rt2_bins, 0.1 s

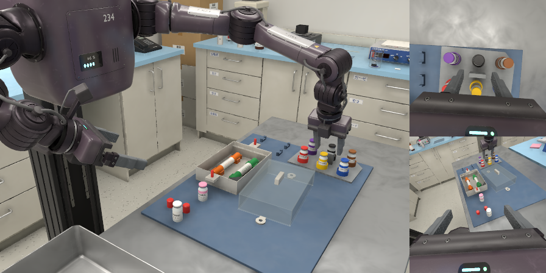R 351 -142 1072, 19 84 -51, 95 -28 -11, 110. L 611 428 917, 1 34 -94, 100 -5 0, 58. Base. Camera 868 -600 1420, -52 74 -43, 82 57 0

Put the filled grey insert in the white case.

0 128 128 128 128 128 128 0 128 128 123 128 128 128 132 128 128 128
